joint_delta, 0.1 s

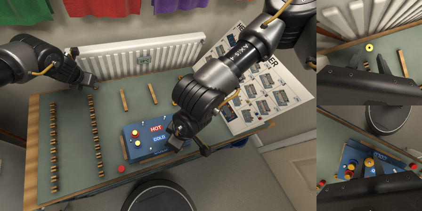R joints 93 6 -123 120 -59 -13 -18, 367 -89 100, 0 0 -100, -61 79 0, 25. L joints 81 17 -108 58 -44 -2 103, 712 165 85, 35 -20 -92, -51 -86 0, 46. Torso joints 819. Base. Camera 268 73 638, 42 -25 -87, -32 -94 12

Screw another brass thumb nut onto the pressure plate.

R494507515503484498795475 L503501501503497499502500 T497 B500500500
